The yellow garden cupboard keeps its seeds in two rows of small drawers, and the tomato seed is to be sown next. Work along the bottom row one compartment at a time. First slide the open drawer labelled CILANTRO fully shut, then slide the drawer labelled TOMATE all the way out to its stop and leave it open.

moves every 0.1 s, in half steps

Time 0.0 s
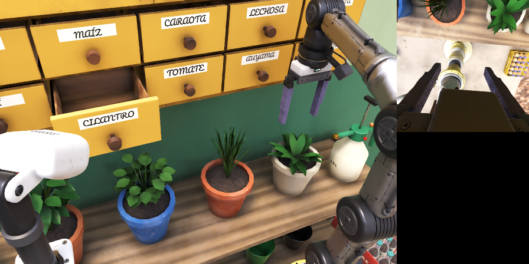C538 R562615410500600500593500538080e576570341

R500500500500500500460
R490500494501500504460
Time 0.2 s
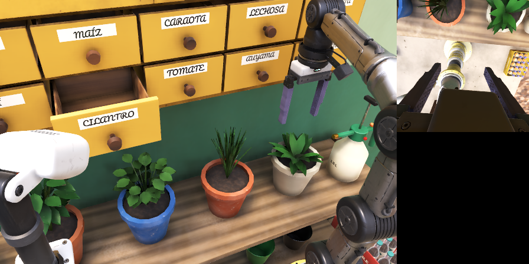C538 R562615410500600500593500538073e576570341

R475500486501500510460
R456500477500498516460
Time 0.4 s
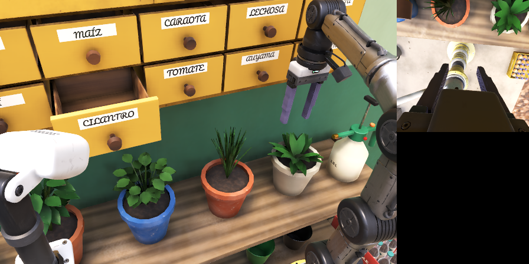C538 R558615408495600500592504538044e576570339

R440500469500498523460
R427500460500498529463
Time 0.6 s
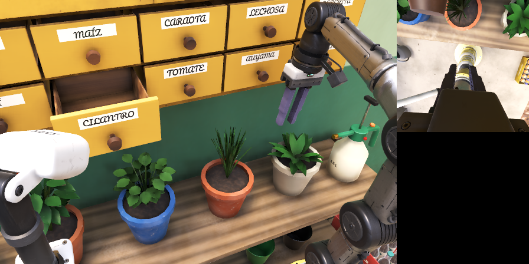C538 R551615404486599500591513539016e577570336

R417498454499498534500
R412496451497498536500
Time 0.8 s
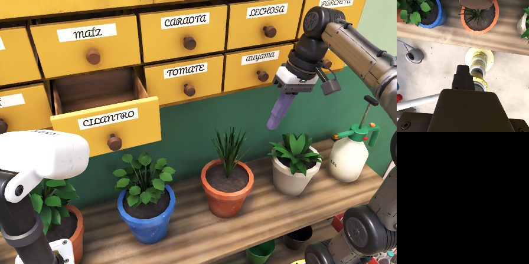C538 R541615399473596500589524539000e579571332

R414494449497498536500
R414492451497498536500
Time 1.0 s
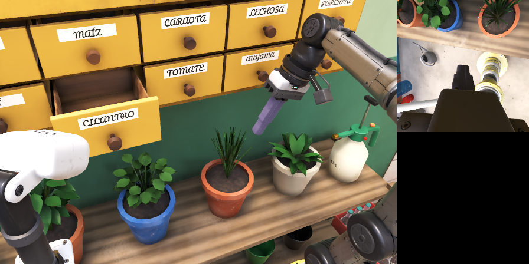C538 R532614394461592499584536540000e581571328

R414488451497498536500
R416486450497498536500
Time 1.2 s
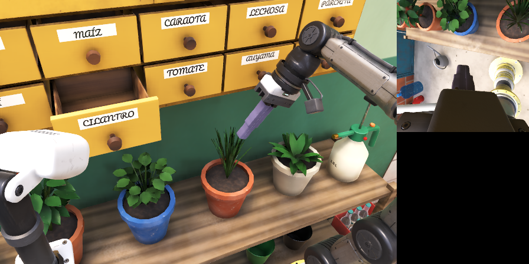C538 R523613388449586498579547540000e584572325

R418484450496498538500
R420482449496498538500
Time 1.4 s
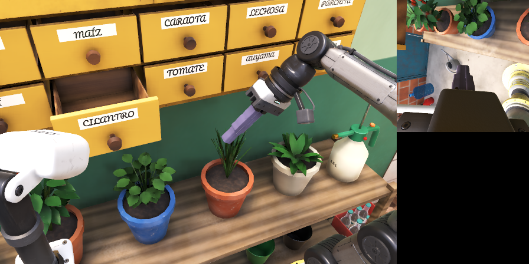C538 R514611383438578496571558540000e587573323

R420478451495498536500
R422476451493498535500
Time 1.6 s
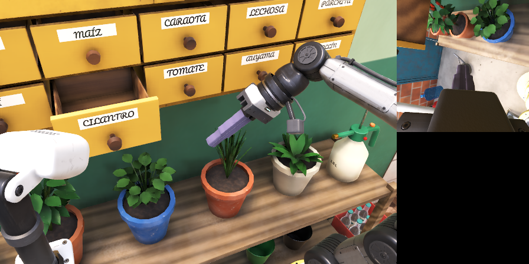C538 R505609377428569494562568539000e590575321

R425474452493498535500
R429470453493500535500
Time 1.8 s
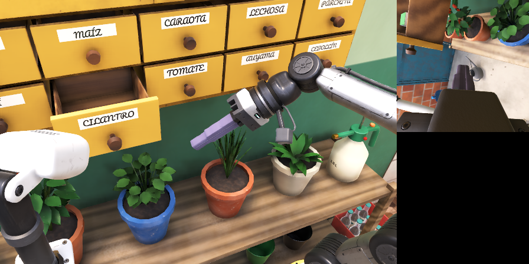C538 R497606372420559492553576538000e594575322

R432468454493500535500
R434468456493500535500
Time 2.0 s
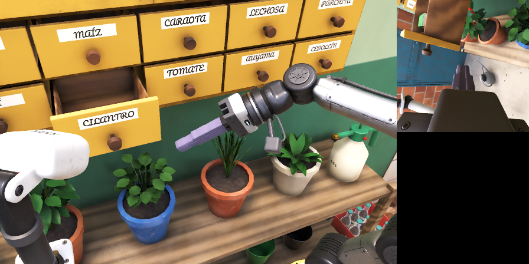C538 R490602367413548491543583535000e598576323

R435466460492502533500
R442468468491506529500
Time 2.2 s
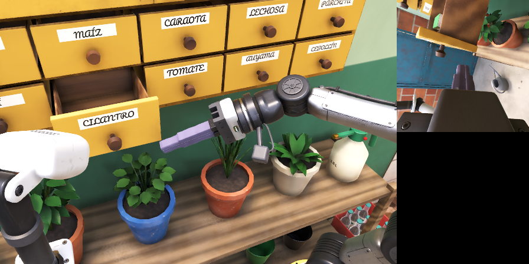C538 R483599363408538491533589532000e600576326

R452470478492508525500
R463478487495506518500
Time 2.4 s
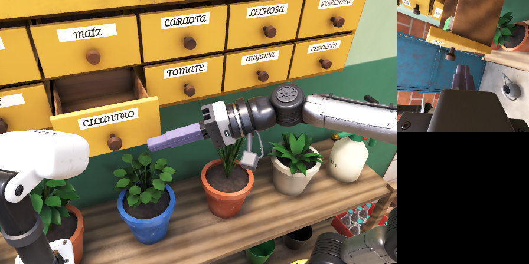C538 R478596361405530493526592529000e602576330

R474486497497506511500
R485492500498506507500
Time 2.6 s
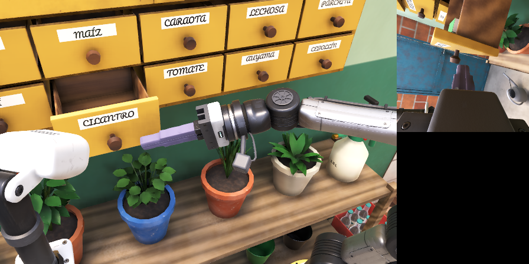C538 R476595361404526495524593527000e602576332

hold
hold
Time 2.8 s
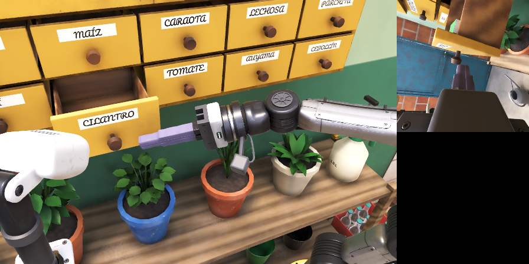C538 R476594361403525495523594526000e602576332

R499500502
R492498508499504502500
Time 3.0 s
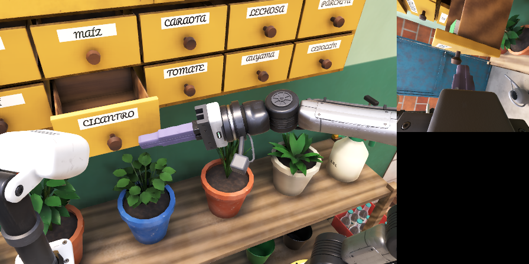C538 R475594361403525496523594526000e602576332

R488496516497510503500
R485496523497514505500
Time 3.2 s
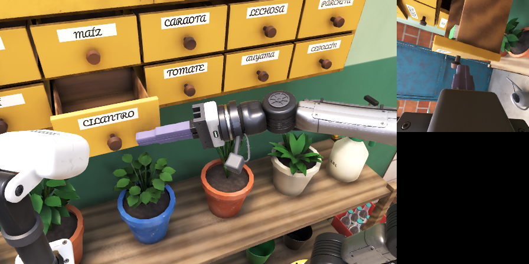C538 R474594363403524498523594524000e601576333

R484498531497516505500
R479500545495518504500
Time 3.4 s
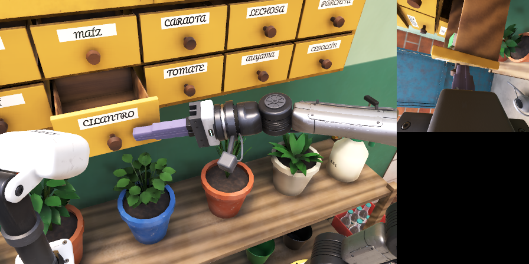C538 R472594366403522504523595522000e600576334

R476500556495518504500
R472500566497518503500
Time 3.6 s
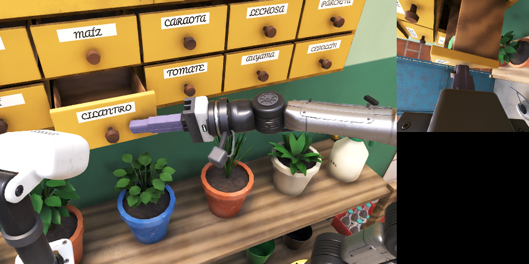C538 R469594373403521511523596518000e597575335

R473500568496516501500
R473500568496516501500
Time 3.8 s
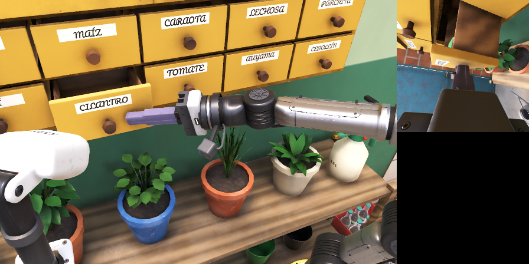C538 R467594379403521515523596515000e593574336

R475500567496514501500
R478500558496512501500
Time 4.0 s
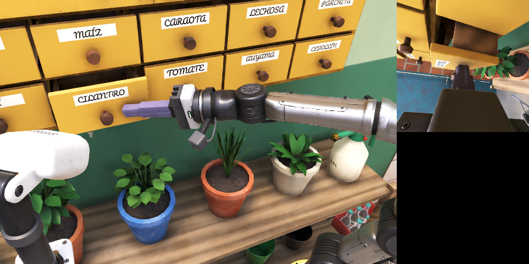C538 R464594386404521519523596513000e588573338

R482500548498510501500
R488500539499508502500
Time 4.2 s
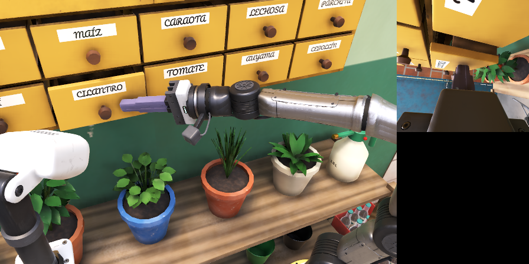C538 R462594390405521522523597511000e585573339

R491500529
R495500520500504500500
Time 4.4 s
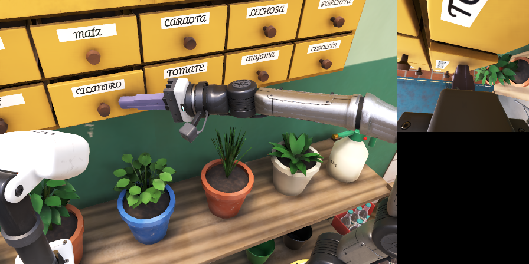C538 R461594392405520522523597511000e583573340

R498500515500504500500
R499500513
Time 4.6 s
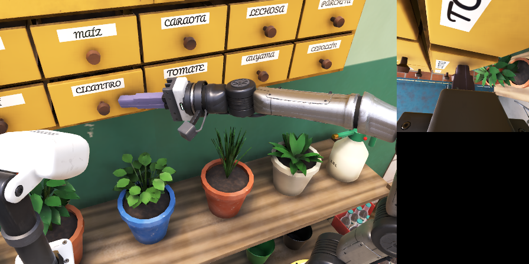C538 R461594393405520523523597511000e583573340

R499500511
R499500511
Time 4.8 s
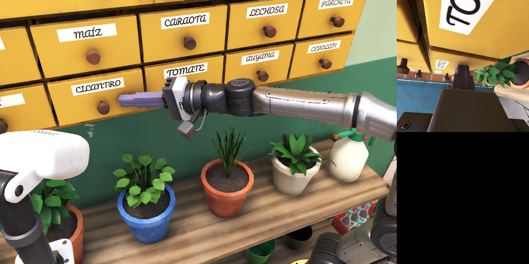C538 R461594393405520523523597510000e582573341

R499500511
R499500511
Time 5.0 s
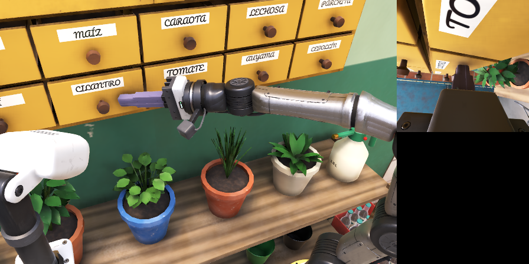C538 R461594394405520523523597510000e582573341

R498500509
R498500509
